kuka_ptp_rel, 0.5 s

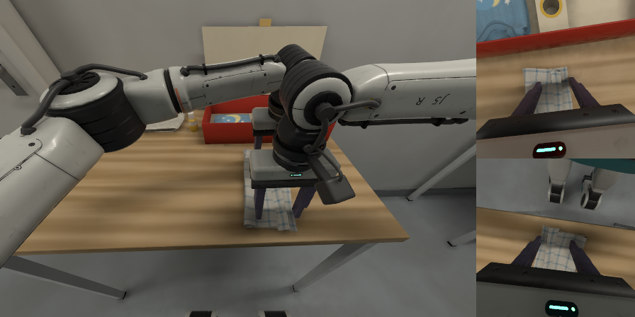R joints 109 31 -93 122 -73 89 -91, 332 -88 840, 0 -2 -100, -3 100 -2, 74. L joints 99 -7 -88 65 87 -90 74, 513 -101 841, 21 -2 -98, 3 -100 3, 74. Torso joints 194. Base. Head 0 43. Camera 153 0 1168, 73 0 -68, 0 -100 0

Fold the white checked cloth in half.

R: PTP_REL {A1 0.02, A2 0.64, A3 0.68, A4 0.06, A5 0.31, A6 -0.31, A7 -0.41}
R: GRIP(60.7)
L: PTP_REL {A1 0.60, A2 -0.32, A3 -0.07, A4 -0.45, A5 0.16, A6 -1.39, A7 -0.43}
L: GRIP(60.7)
